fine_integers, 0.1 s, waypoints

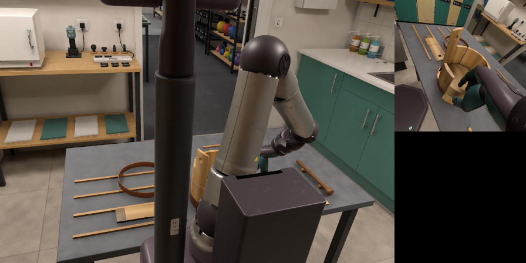R 289 -200 133, -14 19 -97, 80 60 0, 15, tips 15 25 124, 15 68 125, 6 43 74, -10 40 66, -21 39 60. Base. Camera -422 251 729, 83 -30 -47, -31 -95 7
28922,-20000,13254,-13133,-26075,-1611,1545,1512,2541,12436,1525,6827,12540,639,4345,7427,-975,4049,6605,-2142,3883,5972,0,0,0

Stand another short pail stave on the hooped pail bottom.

28928,-20042,13303,-13316,-26028,-1732,1083,1512,3041,12436,1525,6327,12540,629,4342,7463,-977,4053,6615,-2120,3883,5979,-12,-44,-1
